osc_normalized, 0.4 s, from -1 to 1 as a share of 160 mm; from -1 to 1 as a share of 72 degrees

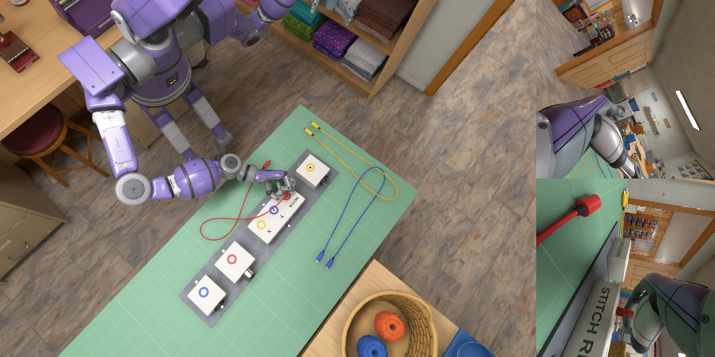R 620 4 67, 90 -13 -41, 20 97 15, 1, tips 16 35 105, 19 57 107, 6 45 64, -10 43 56. L 348 444 343, 70 -70 15, -72 -68 12, 96, tips 15 12 123, 21 -106 124, 4 -106 125, -13 -107 122. Base. Camera 771 -224 1066, -23 21 -95, 70 72 -1

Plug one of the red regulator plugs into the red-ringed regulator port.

[-0.002, 0.001, -0.046, 0.008, 0.000, 0.000, 1.00, 0.000, 0.000, 0.000, 0.000, 0.000, 0.000, 0.000, 0.000, 0.000, 0.000, 0.000, 0.000, 0.000, 0.000, 0.000, 0.000, 0.000, 0.000, -1.00, 0.000, 0.000, 0.000, 0.000, 0.000, 0.000, 0.000, 0.000, 0.000, 0.000, 0.000, 0.000, 0.000, 0.000, 0.000]
